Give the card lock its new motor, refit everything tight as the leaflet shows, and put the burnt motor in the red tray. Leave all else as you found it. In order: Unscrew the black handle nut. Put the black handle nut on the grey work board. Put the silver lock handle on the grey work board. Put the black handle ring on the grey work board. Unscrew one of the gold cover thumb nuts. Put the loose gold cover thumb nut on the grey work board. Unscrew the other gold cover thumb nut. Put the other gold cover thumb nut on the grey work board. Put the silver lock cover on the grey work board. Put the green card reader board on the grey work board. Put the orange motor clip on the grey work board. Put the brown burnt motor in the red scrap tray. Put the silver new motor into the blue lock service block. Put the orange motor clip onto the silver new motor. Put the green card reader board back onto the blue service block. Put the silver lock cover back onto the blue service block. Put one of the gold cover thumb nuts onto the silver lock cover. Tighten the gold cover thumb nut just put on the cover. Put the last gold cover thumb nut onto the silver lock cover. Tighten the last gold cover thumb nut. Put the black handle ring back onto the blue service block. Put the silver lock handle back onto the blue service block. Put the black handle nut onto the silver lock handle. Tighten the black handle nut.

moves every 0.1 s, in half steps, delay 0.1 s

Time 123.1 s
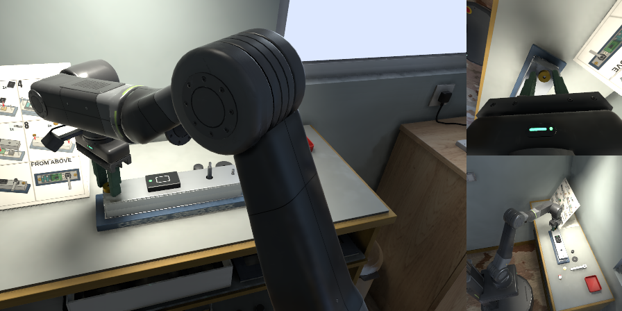C535 R442631393500600500429500571033e501541329

R504498500498618500500
R504498500500618500500
R502498498500616500500
R502498496500616500500
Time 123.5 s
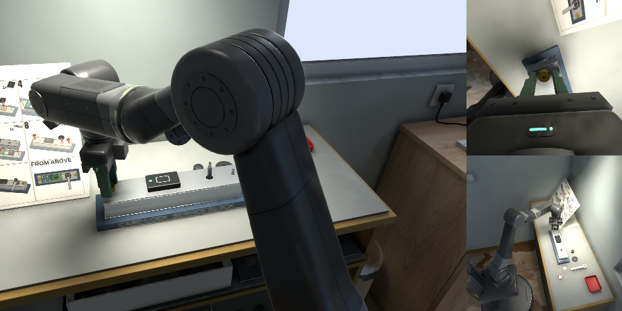C535 R442631394500600500511500599033e501541330

R502498498500616500500
R502498498500616500500
R502498498500616500500
R502498500500616500500
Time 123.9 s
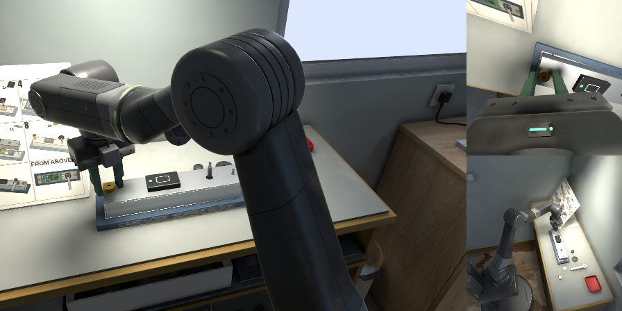C535 R442631393501600500584500554033e501541330

R502498500502616500500
R502498498502616500500
R502498498500616502500
R502498498500616502500
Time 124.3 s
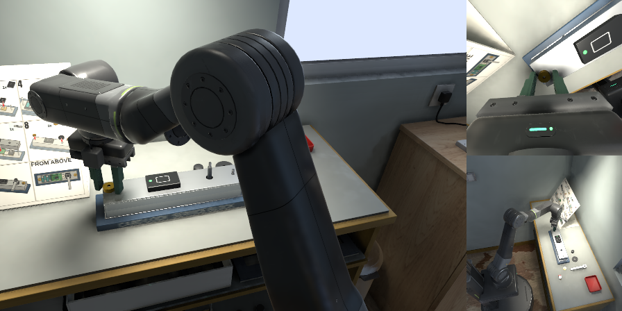C535 R442631393501600500595499468033e501541330

R504498498500616500500
R502498498500616500500
R502498498500618500500
R502498498500618500500
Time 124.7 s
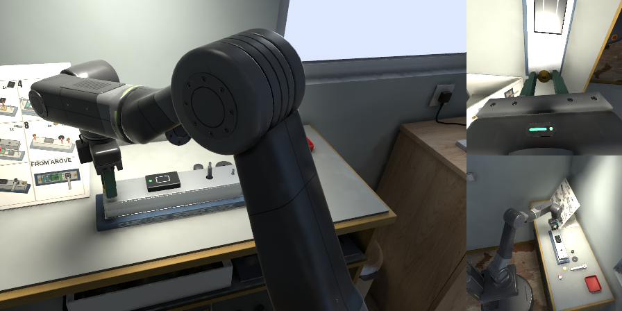C535 R442631393500600500535500406033e501541330

R502498498502608500500
R502498500502566500500
R502496498500522500500
R504498498
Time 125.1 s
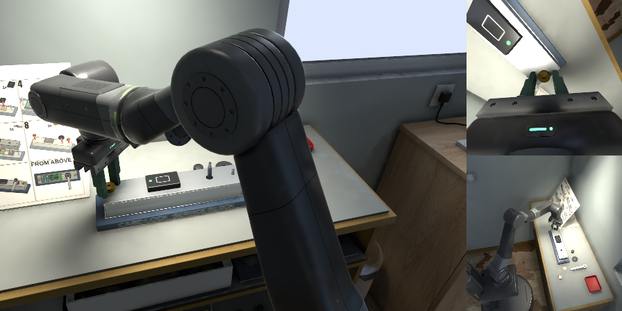C535 R442631393500600500463500407033e501541329

hold
R502498498500500500467
hold
hold
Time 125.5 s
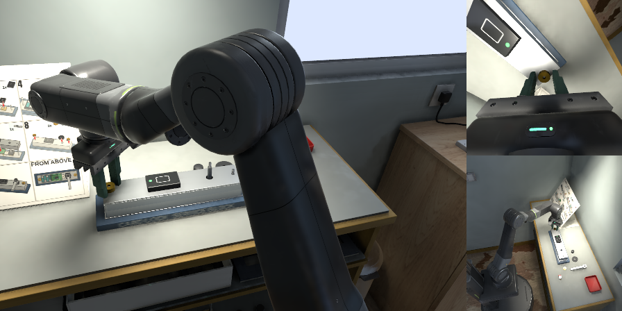C535 R442631393500600500462500408031e501541330

hold
R502498498500492502500
R502498498500450502500
R502498498500406500500
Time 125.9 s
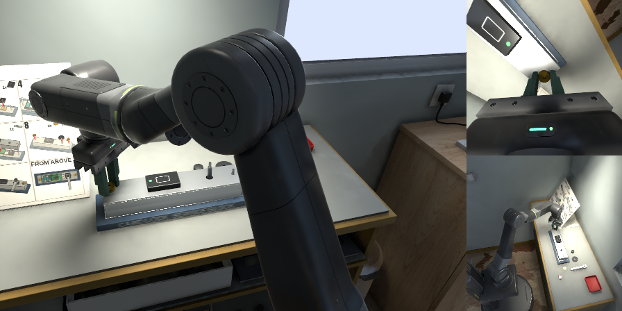C535 R442631393500600500469500405024e501541330

R502498498500388500500
R502498498500384500500
R502498498500384500500
R502498498500384500500
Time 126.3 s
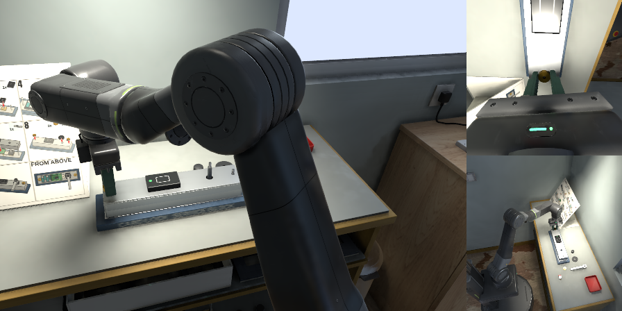C535 R442631393500600500551500414024e501541330

R502498498500384500500
R502498498500384500500
R502498498500382500500
R502498498500382500500
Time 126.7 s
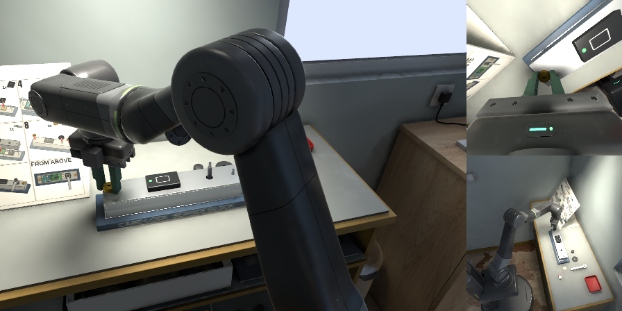C535 R442631393500600500599500486024e501541330

R502498498500384500500
R504498498500384500500
R504498498500384500500
R504498498500384500500
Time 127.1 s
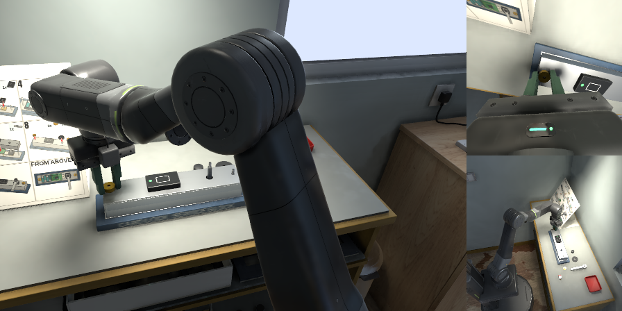C535 R442631393500600500565500576024e501540329

R504498498500384500500
R504498498500384500500
R504498498500382500500
R504498498500382500500
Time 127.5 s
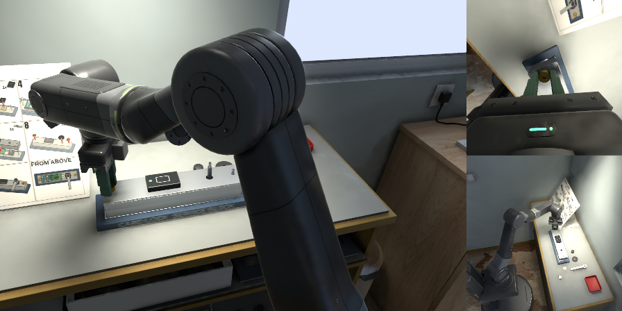C535 R442631393500600500493500600024e501540329

R504498498500384500500
R504498498500384500500
R504498498500384500500
R504498498500384500500
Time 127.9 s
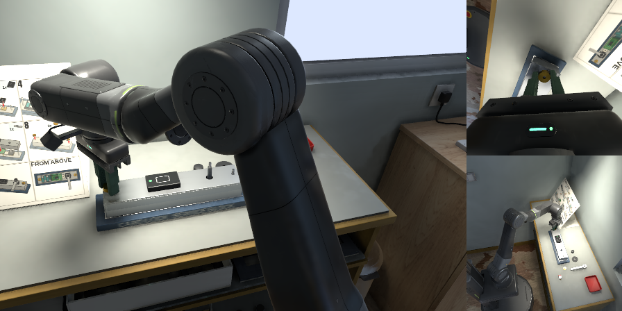C535 R442631393500600500418500557024e501540329

R504498498500384500500
R504498498500384500500
R504498500500384500500
R502498500500392500500
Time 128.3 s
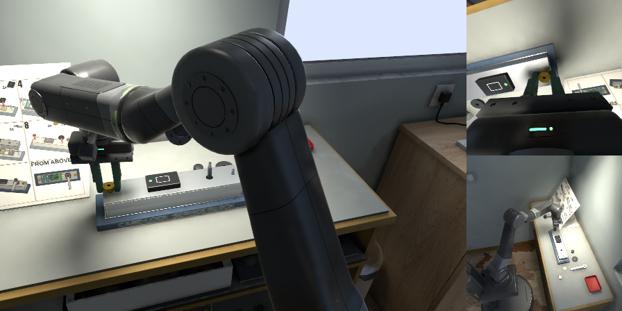C535 R442631393500600500404500472024e501540329

R502498500502432500500
R502498498500476500500
R502498498500496500500
hold
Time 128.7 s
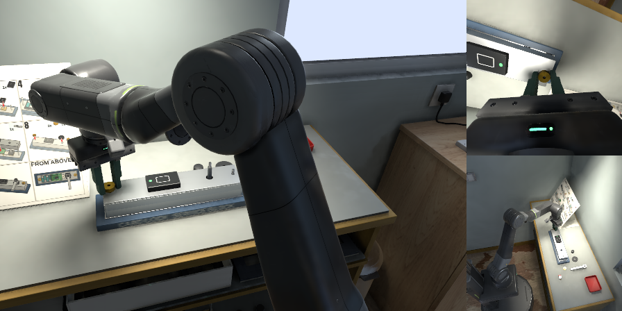C535 R442631393500600500423500436024e501541330

R502498498500500500510
hold
hold
hold
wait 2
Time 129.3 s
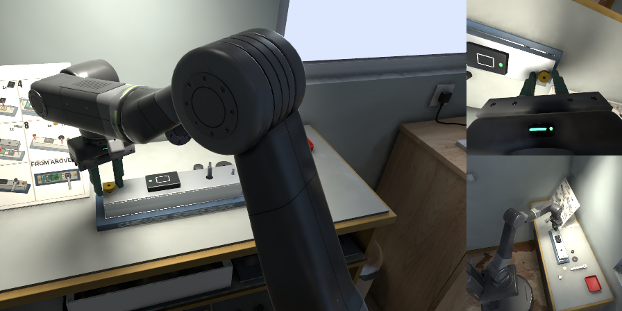C535 R442631393500600500423500436034e501541329

R504498500500508500500
R504498500500550500500
R502498498500594500500
R502498498502612500500
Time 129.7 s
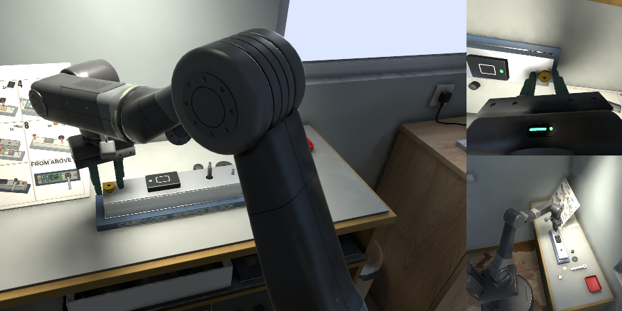C535 R442631393500600500409500458034e501541330

R502498498502616500500
R502498498500616500500
R502498498500616500500
R502498498500618500500
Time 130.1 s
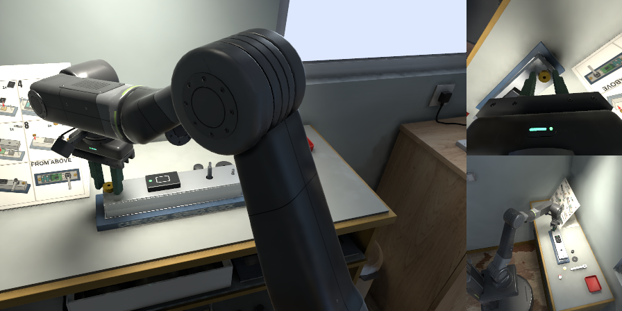C535 R442631393500600500415500553034e501541329

R502496498500618500500
R504498500500616500500
R504498500500616500500
R502498498500616500500
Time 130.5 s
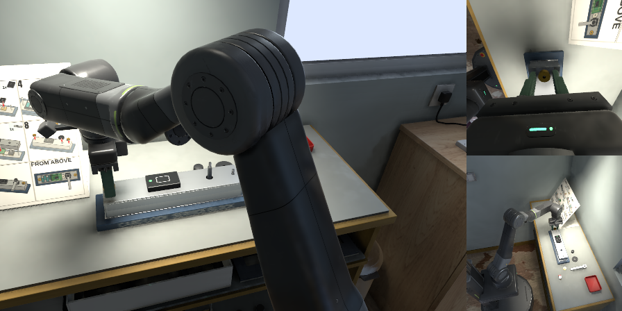C535 R442631393501600500478500598034e501541330

R502498498500616500500
R502498498500616500500
R502498498500616500500
R502498498502616500500
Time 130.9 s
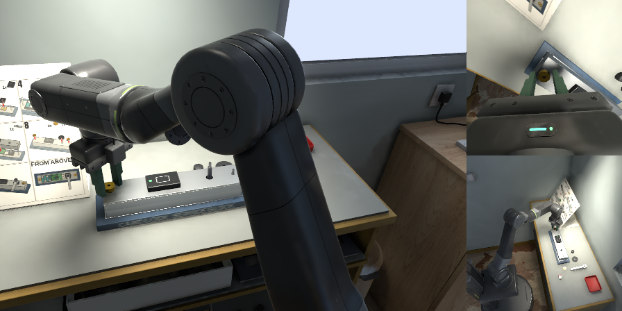C535 R442631393500600500562500579034e501541330

R502498498502616500500
R502498498500616502500
R502498498500616502500
R502498498500616500500
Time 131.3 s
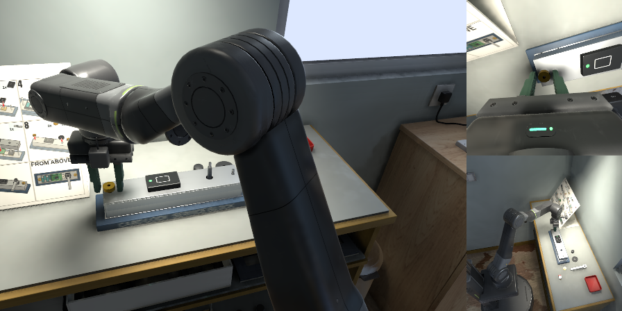C535 R442631393500600500600500490034e501540329

R502498498500616500500
R502498500500618500500
R504498500500618500500
R502498498500616500500
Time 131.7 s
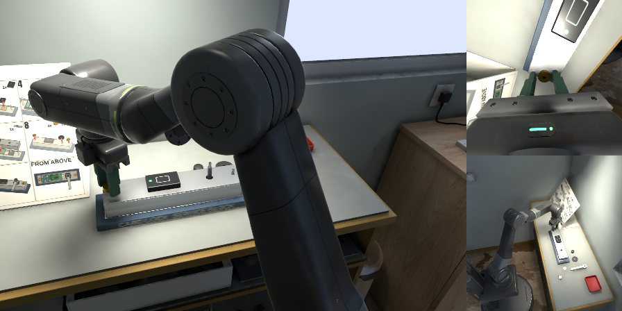C535 R442631393500600500563500423034e501541330

R502498498500616500500
R502498498502616500500
R502498498502608500500
R502496498500566502500
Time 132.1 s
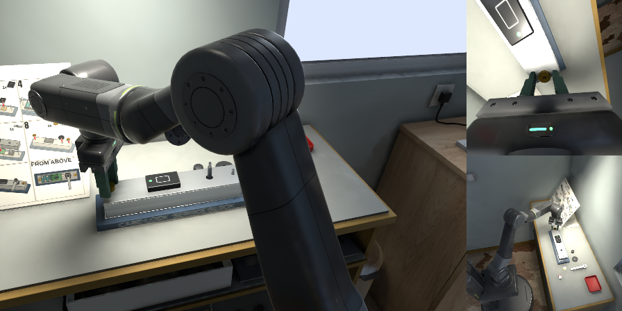C535 R442631393500600500481500402034e501541330

R502496498500522502500
R502498498500504500500
hold
hold
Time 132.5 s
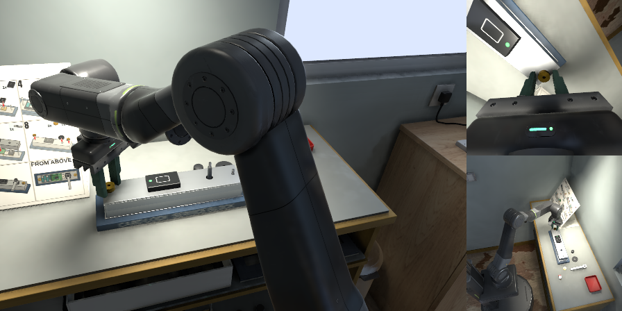C535 R442631393500600500462500408034e501540330

R504498500500500500466
hold
R502498498
hold
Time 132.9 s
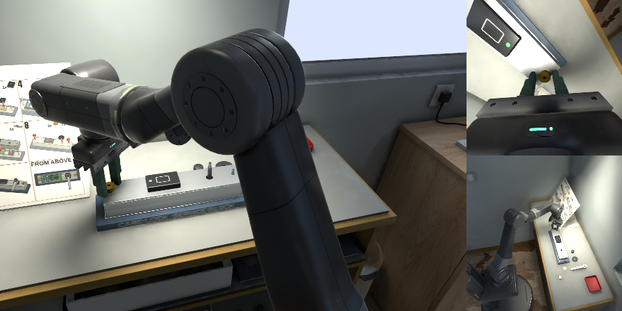C535 R442631393500600500462500408028e501541330

hold
hold
R502496498502492500500
R502496498502450500500
R502496498500406502500
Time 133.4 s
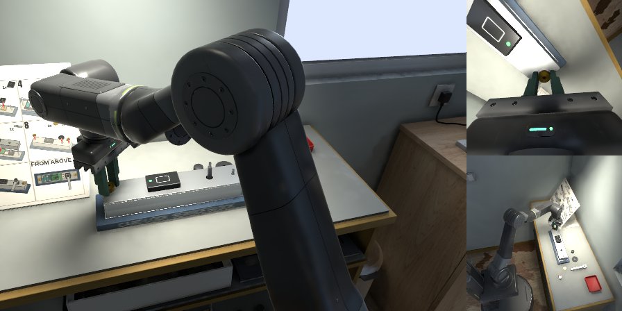C535 R442631393500600500469500405023e501541330

R502496498500388502500
R502496498500386500500
R502496498500386500500
R502496498500384500500
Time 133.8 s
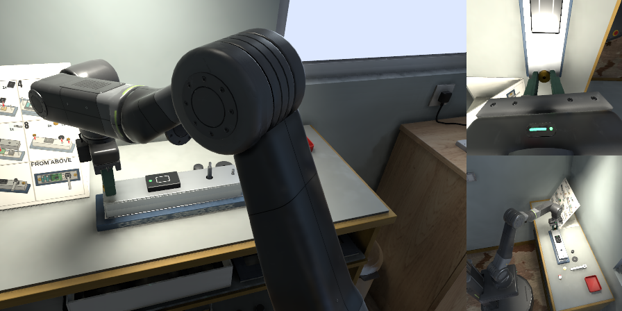C535 R442631393500600500550500414023e501541330

R502496498500384500500
R502496498500386500500
R502496498500386500500
R502496498500384500500
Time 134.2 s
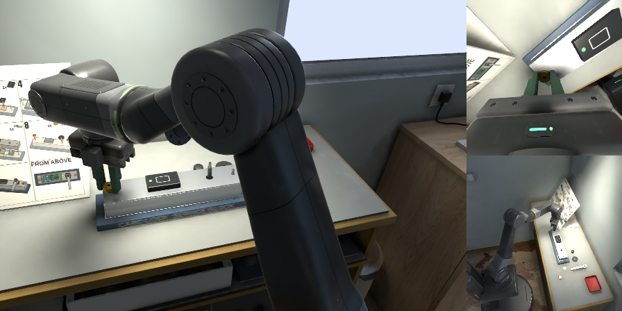C535 R442631393500600500599500484023e501541329

R502496498500384500500
R504498498500384500500
R504500498500384500500
R502498498500386500500
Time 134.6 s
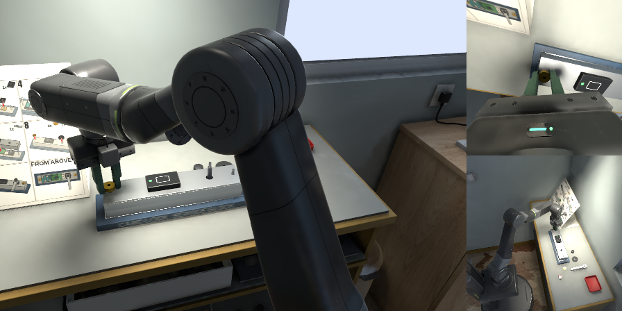C535 R442631393500600500567500574023e501540329

R502496498500386500500
R502494498500392500500
R504494498500434500500
R504496498500478500500
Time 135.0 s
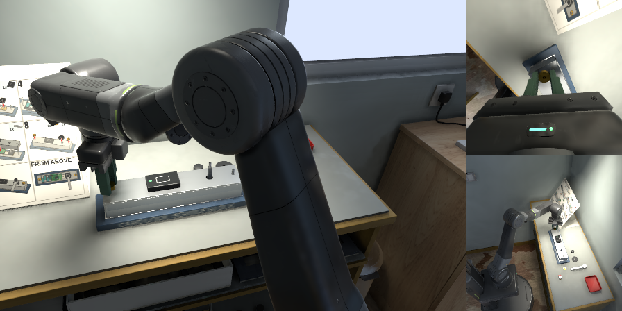C535 R442630393500600500504500600023e501540329

hold
hold
R502478498
R500460498500498500500
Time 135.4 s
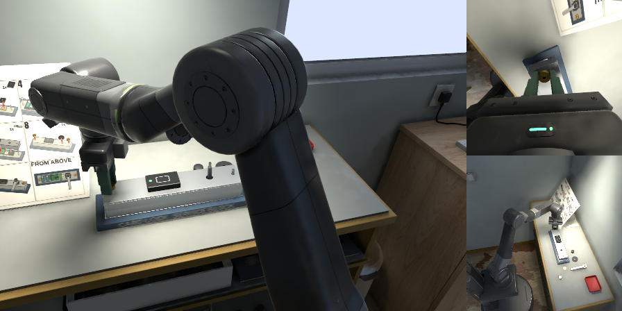C535 R442630393500600500500500600023e502540329

R489464489500492500500
R476486477500486500500
R461520466500480500500
R450552459500474500500
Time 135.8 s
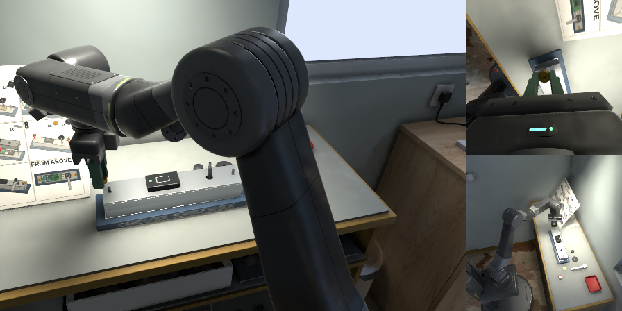C535 R438625390500600500492500600022e502540328

R448574459500472500500
R454576461500474502500
R469564471500482502500
R484548482500490500500
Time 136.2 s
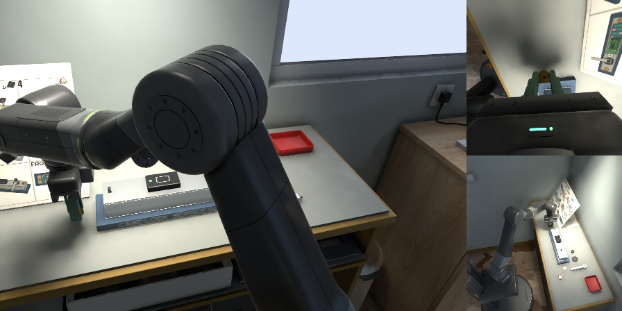C535 R427641381500600500473501596022e493544327

R495532493
R500520498
hold
hold
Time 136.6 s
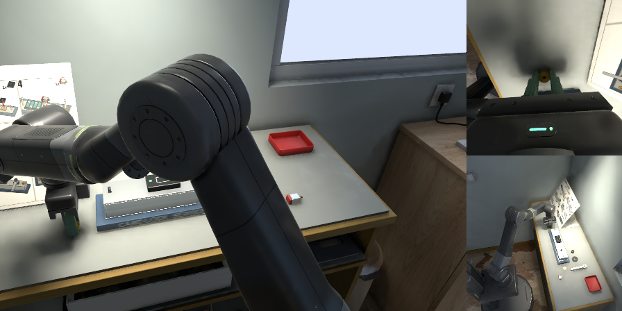C535 R425647380501600500470501595022e489547327

hold
R502498498502500502540
R502498498502500502540
R502498500500500500540
R502498500500500500540
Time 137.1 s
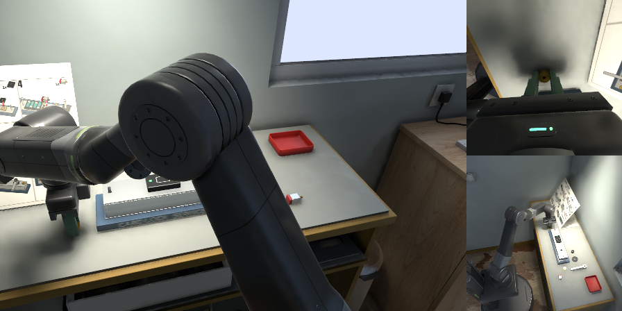C535 R425647380500600500470500595031e489547327

R502498500500500500532
hold
hold
R502498498
